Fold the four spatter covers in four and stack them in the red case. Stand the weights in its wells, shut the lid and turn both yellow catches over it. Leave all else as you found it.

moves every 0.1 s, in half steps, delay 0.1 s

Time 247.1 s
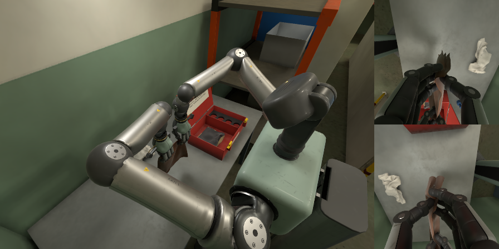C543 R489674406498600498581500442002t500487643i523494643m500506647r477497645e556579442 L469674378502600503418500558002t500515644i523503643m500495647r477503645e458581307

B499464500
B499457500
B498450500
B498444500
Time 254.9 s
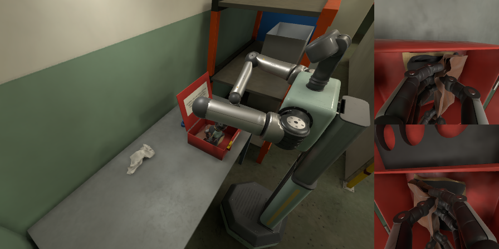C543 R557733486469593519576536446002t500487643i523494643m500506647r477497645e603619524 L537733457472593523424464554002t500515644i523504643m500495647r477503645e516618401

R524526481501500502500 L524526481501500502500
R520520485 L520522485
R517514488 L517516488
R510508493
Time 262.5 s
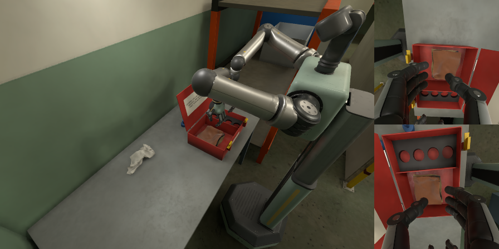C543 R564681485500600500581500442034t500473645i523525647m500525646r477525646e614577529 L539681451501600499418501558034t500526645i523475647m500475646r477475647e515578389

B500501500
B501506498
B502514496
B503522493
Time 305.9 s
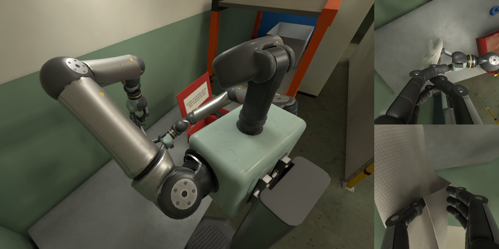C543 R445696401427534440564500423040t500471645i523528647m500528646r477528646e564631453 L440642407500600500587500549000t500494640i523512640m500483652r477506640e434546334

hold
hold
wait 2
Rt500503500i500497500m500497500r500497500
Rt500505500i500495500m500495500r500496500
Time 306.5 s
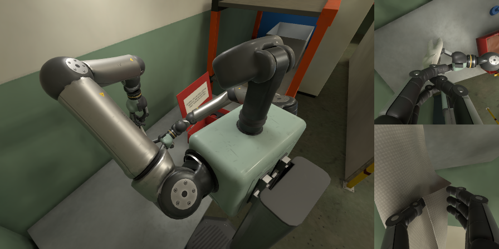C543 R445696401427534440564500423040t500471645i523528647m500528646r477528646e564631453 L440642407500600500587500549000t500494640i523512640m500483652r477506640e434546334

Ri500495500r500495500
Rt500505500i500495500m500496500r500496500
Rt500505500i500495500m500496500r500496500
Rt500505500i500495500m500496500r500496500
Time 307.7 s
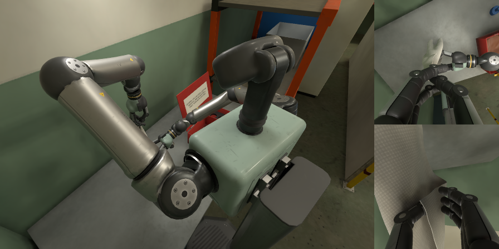C543 R445696401427534440564500423011t500486645i523511647m500515646r477514646e564631453 L440642407500600500587500549000t500494640i523512640m500483652r477506640e434546334

Rt500505500i500494500m500496500r500496500
Rt500505500i500494500m500496500r500496500
Rt500505500i500494500m500495500r500495500
Rt500505500i500494500
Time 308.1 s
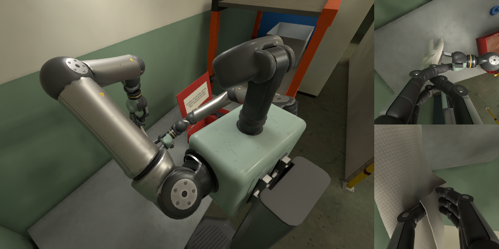C543 R445696401427534440564500423001t500491645i523505647m500510646r477510646e564631453 L440642407500600500587500549000t500494640i523512640m500483652r477506640e434546334

Rt500505500m500495500r500495500
Rt500506499m500494499r500495500
Rm500493499r500495500
Rt500503499m500497499r500495500
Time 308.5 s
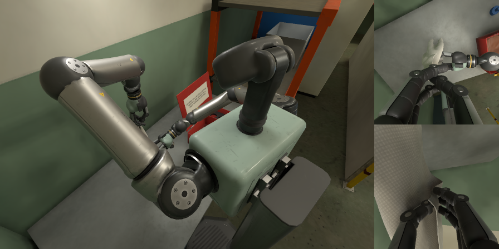C543 R445696401427534440564500423000t500493646i523501647m500510648r477505647e564631453 L440642407500600500587500549000t500494640i523512640m500483652r477506640e434546334

Rt500506497i500498499m500495498r500499499
Rt500512494i500495497m500492496r500497498
Rt500517491i500493496m500489495r500495497
Rt500518490i500493496m500488495r500494497
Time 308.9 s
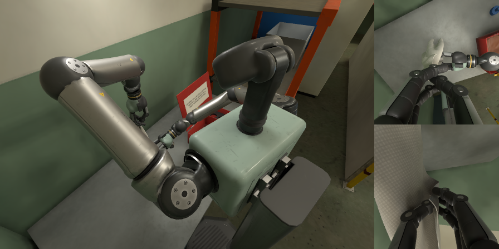C543 R445696401427534440564500423000t500494646i523498646m500511648r477501645e564631453 L440642407500600500587500549000t500494640i523512640m500483652r477506640e434546334

Rt500517491i500496498
Rm500486495r500498499
hold
hold
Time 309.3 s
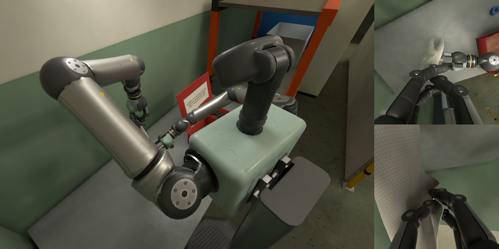C543 R445696401427534440564500423000t500498644i523493643m500513648r477497643e564631453 L440642407500600500587500549000t500494640i523512640m500483652r477506640e434546334

hold
Rt500513493
hold
hold
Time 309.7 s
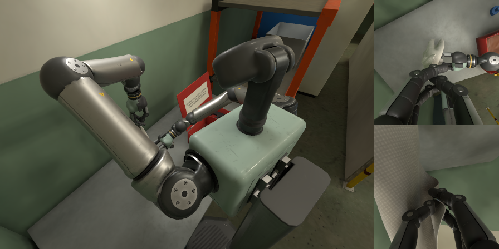C543 R445696401427534440564500423000t500499644i523493643m500514649r477497643e564631453 L440642407500600500587500549000t500494640i523512640m500483652r477506640e434546334

hold
hold
hold
hold
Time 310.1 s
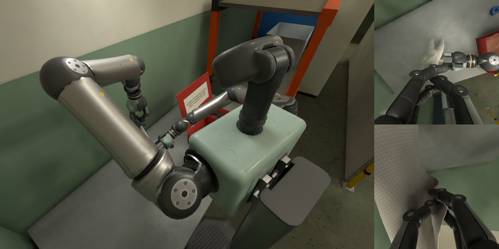C543 R445696401427534440564500423000t500501643i523493643m500515649r477497643e564631453 L440642407500600500587500549000t500494640i523512640m500483652r477506640e434546334

hold
hold
hold
hold
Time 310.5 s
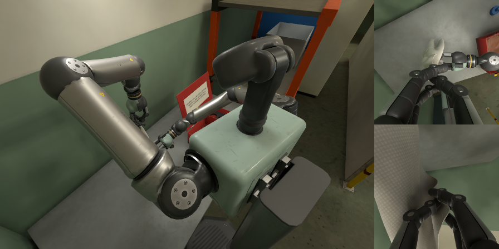C543 R445696401427534440564500423000t500502642i523493643m500515650r477497643e564631453 L440642407500600500587500549000t500494640i523512640m500483652r477506640e434546334

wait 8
B495501508
B485502523
B474503540
B465503553
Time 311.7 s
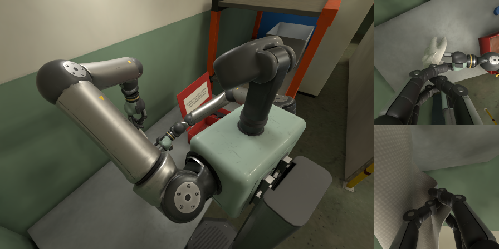C543 R443697390432534435569500427000t500502642i523493643m500515650r477497643e559631448 L437643397500600499584500555000t500494640i523512640m500483652r477506640e436545321

B460504560
B461504558
B466504551
B475503539
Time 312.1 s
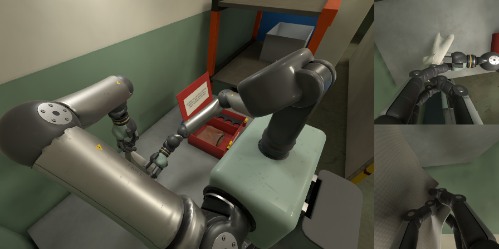C543 R444696355444534425580501440000t500502642i523493643m500515650r477497643e547631435 L437641360500600501573499568000t500494640i523512640m500483652r477506640e447546289

B487501521
hold
hold
L503498501498500501500
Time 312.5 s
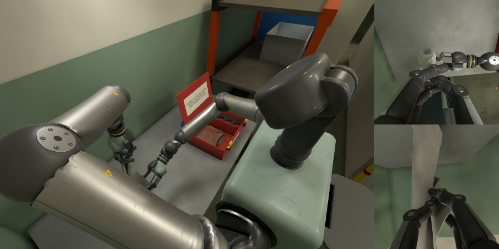C543 R444697350446534423582500443000t500502642i523493643m500515650r477497643e544631432 L436642355500600500570500571000t500494640i523512640m500483652r477506640e450546283

hold
hold
hold
hold
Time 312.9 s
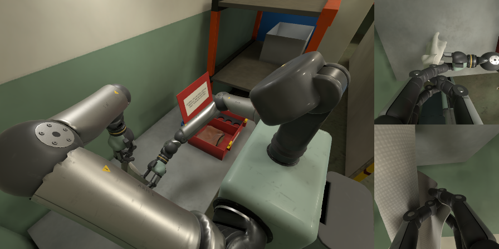C543 R444696349446534423582500443000t500502642i523493643m500515650r477497643e544631432 L437642354500600500570500571000t500494640i523512640m500483652r477506640e451545283

hold
hold
hold
hold
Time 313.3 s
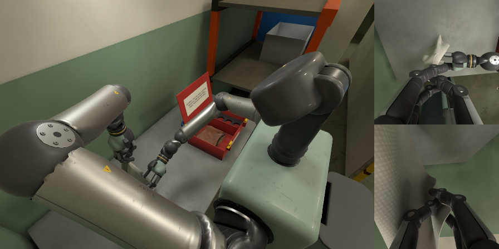C543 R444696350446534423582500443000t500502642i523493643m500515650r477497643e544631432 L436642355500600500570500571000t500494640i523512640m500483652r477506640e451546283

hold
R505496502502500499500 L503496497500494500500
R506494508504500498500 L499498498500488500500
R506492515505500496500 L497498499500482500500
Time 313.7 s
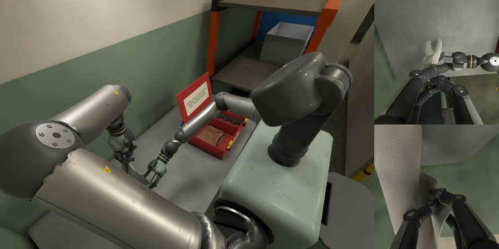C543 R444696351446535423582500443000t500502642i523493643m500515650r477497643e545630433 L436642354500600500567500574000t500494640i523512640m500483652r477506640e450546283

R508490518507500495500 L496498500500478500500
R509486522507500497500 L496498500500474500500
R511486521508500494500 L497496499500472500500
R511486521508500494500 L497496499501472502500
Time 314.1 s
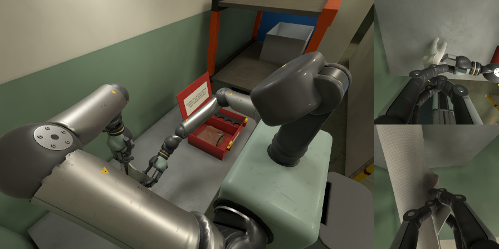C543 R446694356448541425582500443000t500502642i523493643m500515650r477497643e546625435 L435642355500600499552500585000t500494640i523512640m500483652r477506640e449547283

R511488521508502494500 L497496499501472502500
R511488521508502494500 L497498497500472500500
R509486522508500494500 L495498498500472500500
R509486522508500494500 L496498500500472500500
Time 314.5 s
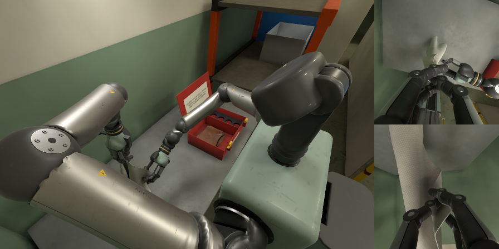C543 R448691361449548429581500442000t500502642i523493643m500515650r477497643e549619438 L434641355500600500533500594000t500494640i523512640m500483652r477506640e448548283

R509488522508500494500 L497496499500472500500
R509486522508500494500 L497496499500472500500
R509486522508500494500 L496496500500470500500
R509486522508500494500 L496498500501472502500
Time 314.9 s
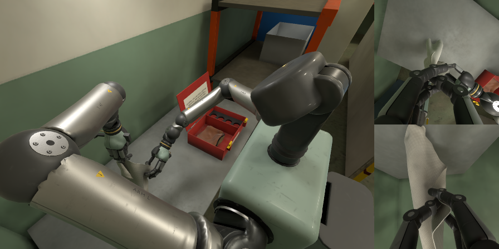C543 R450689366451554432581500442000t500502642i523493643m500515650r477497643e550614440 L432641355500600500511500599000t500494640i523512640m500483652r477506640e447550283

R508484525510500493500 L496498500501472502500
R508480529513500490500 L494496502500472500500
R505476533515500489500e489452500 L494496502500472500500
R505476533515500489500t500509495 L495498504500472500500
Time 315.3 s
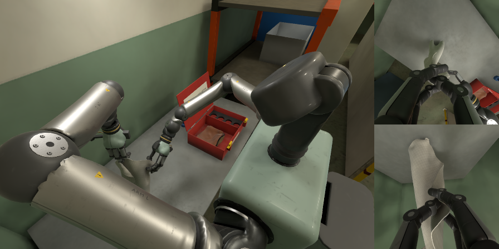C543 R451685373455563437581500441000t500502642i523493643m500515650r477497643e551606441 L431641356500600500490500600000t500494640i523512640m500483652r477506640e446551284

R504476531515500489500 L493498505500472500500
R504476531517500488500 L493496505500472500500
R503474533517498488500 L496496506500470500500
R505474533515498489500 L495496504500472500500
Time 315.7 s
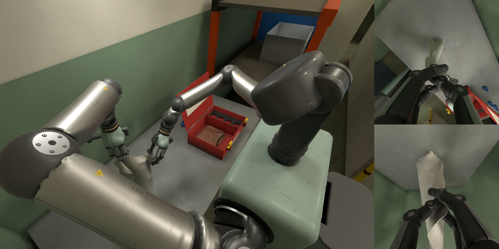C543 R452680381460573445581500442000t500502642i523493643m500515650r477497643e549596440 L429640358500600500469500595000t500494640i523512640m500483652r477506640e446553286

R505474533515500489500 L493496505501472502500
R504476531517500488500 L493496505501472502500e504504514
R503474532517500488500 L495496504500472500500e509496516
R503472532517500488500 L496498506500474500500e512492517
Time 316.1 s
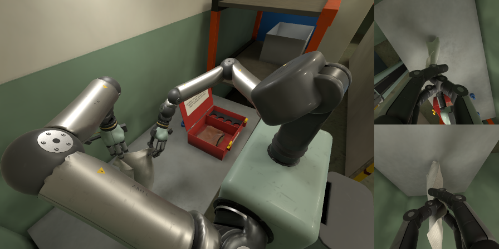C543 R453675388467582454581500441000t500502642i523493643m500515650r477497643e547588438 L427640359500600500449500586000t500494640i523512640m500483652r477506640e446553287

R502470530519500488500 L495498509500478500500
R501470528519500488500 L494500507502482499500
R501466528519500488500 L494500507502482499500
R501466528518500486500 L495500509500482500500
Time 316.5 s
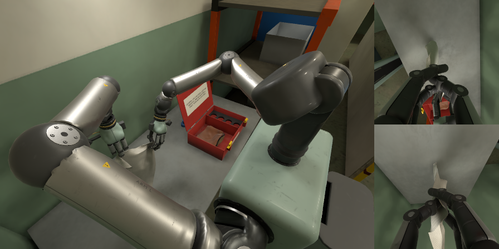C543 R453668395475590465581500441000t500502642i523493643m500515650r477497643e543579434 L426640361500600500437500577000t500494640i523512640m500483652r477506640e447553290

R500466526520500485500 L495500509500484500500
R501466528521500487500 L497502508501484502500
R499466529519500488500 L497500508501484502500
R500466526519500488500e466460456 L497500508500484500500
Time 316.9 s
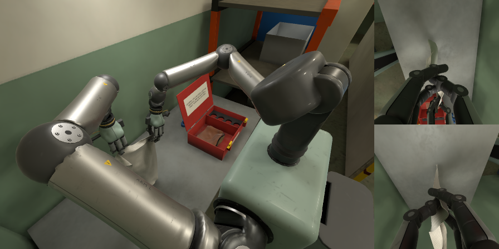C543 R453662401483596477581500441000t500502642i523493643m500515650r477497643e539572429 L424641363500600500428500570000t500493640i523512640m500483652r477506640e447554292

R500464526520500485500 L496500510500486500500
R501462523518500486500 L496502510500490500500
R500460522519500488500 L494504511500492500500
R502462521519500488500 L497504512500494500500
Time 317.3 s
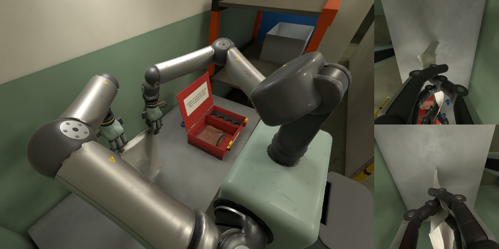C543 R453653408494599491581500441000t500502642i523493643m500515650r477497643e532561418 L423642366500600500422500562000t500493640i523512640m500483652r477506640e448556296

R502460519519500488500 L497502514500494500500
R501462517519500488500 L498502512
R500466515517500488500 L498504510501496502500
R501472513513500490500 L499502507501496502500
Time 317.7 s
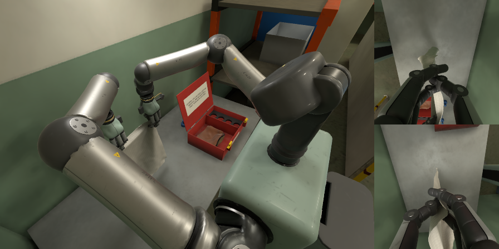C543 R452645412503600504581500441000t500502642i523493643m500515650r477497643e525556407 L422643370500600500420500559000t500493640i523512640m500483652r477506640e448558300

R504480509508500494500 L500500504500496500500
R504488505505500496500
hold
hold
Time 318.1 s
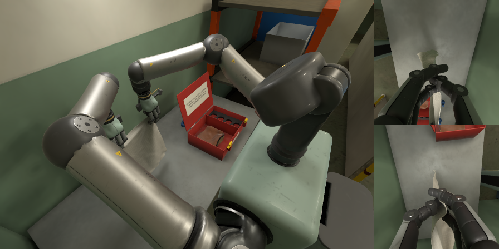C543 R452643414506599508581500441000t500502642i523493643m500515650r477497643e523555402 L421643371500600500419500558000t500493640i523512640m500483652r477506640e449558301

hold
hold
hold
L504500498
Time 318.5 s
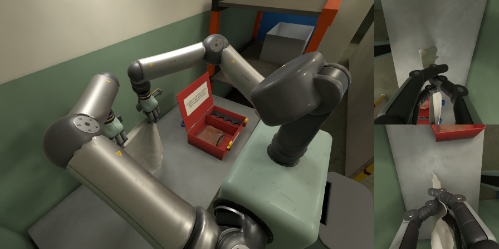C543 R453643414506599508581500442000t500502642i523493643m500515650r477497643e523555402 L421643370500600500419500558000t500493640i523512640m500483652r477506640e449558301

R504500498
hold
L504498498
hold
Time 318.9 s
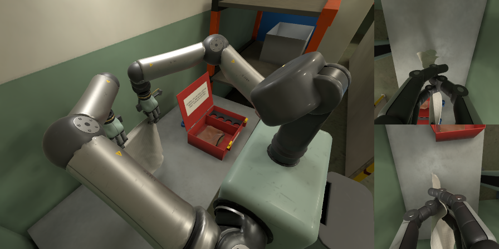C543 R453643414506599508581500442000t500502642i523493643m500515650r477497643e523555402 L421643371500600500419500558000t500493640i523512640m500483652r477506640e449558301

hold
hold
hold
R504498498
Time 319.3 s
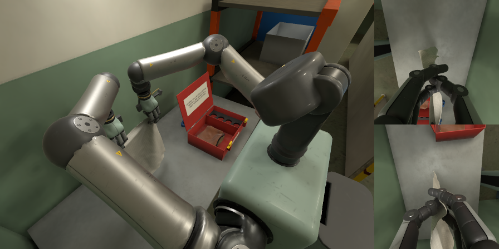C543 R453643414506599508581500442000t500502642i523493643m500515650r477497643e523555402 L421643371500600500419500558000t500493640i523512640m500483652r477506640e449558301

hold
hold
hold
hold
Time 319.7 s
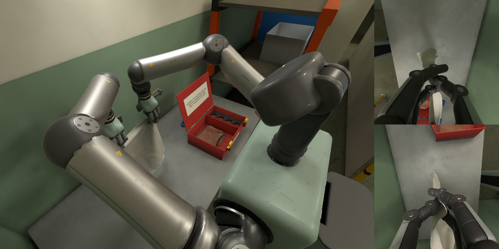C543 R453643414506599508581500442000t500502642i523493643m500515650r477497643e523555402 L421643371500600500419500558000t500493640i523512640m500483652r477506640e449558301

hold
hold
hold
hold
